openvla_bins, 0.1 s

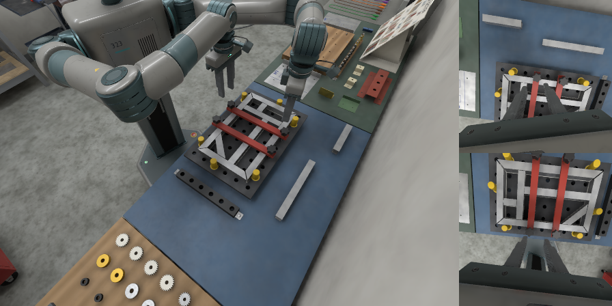R -12 -239 814, 4 53 85, -62 68 -40, 44. L 200 -139 747, 2 53 85, -33 80 -50, 44. Base. Camera 755, -2 -53 -85

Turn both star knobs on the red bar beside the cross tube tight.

115 135 117 128 128 128 88 122 117 126 128 128 128 88 128 128 128
